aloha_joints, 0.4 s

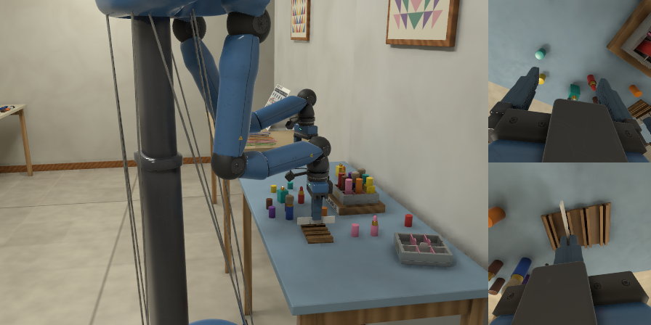R joints -5 -17 112 0 -95 28, 331 -192 61, 0 1 -100, -39 -92 -1, 2. L joints -10 15 95 0 -110 10, 514 139 161, 0 0 -100, 0 -100 0, 94. Torso joints 786. Base. Camera -488 -1294 625, 44 86 -27, 89 -46 -1
[-0.175, 0.262, 1.663, 0.000, -1.925, 0.176, 1.00, -0.087, -0.292, 1.953, 0.006, -1.657, 0.488, 0.02, 0.786, 0.000, 0.000, 0.000]

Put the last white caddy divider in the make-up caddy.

[-0.176, 0.264, 1.660, 0.000, -1.924, 0.176, 1.00, 0.079, -0.186, 1.998, 0.002, -1.815, 0.364, 0.00, 0.786, 0.000, 0.000, 0.000]
